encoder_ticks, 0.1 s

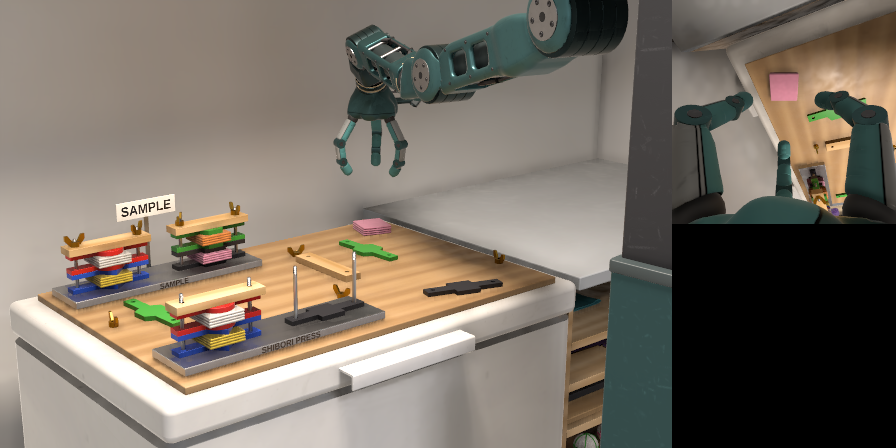R joints 17 64 36 -24 -68 -142, 684 -231 142, 0 0 -100, -61 79 0, 82, tips 0 -49 152, 43 25 152, -43 25 153. Torso joints 693. Base. Camera -779 1239 618, 70 -66 -27, -69 -73 -1
2245,2778,2460,1778,1280,431,82,0,-49,152,43,25,152,-43,25,153,693,0,0,2048

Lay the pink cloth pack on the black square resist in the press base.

2245,2779,2465,1779,1274,428,82,0,-49,152,43,24,152,-43,25,153,669,0,0,2048
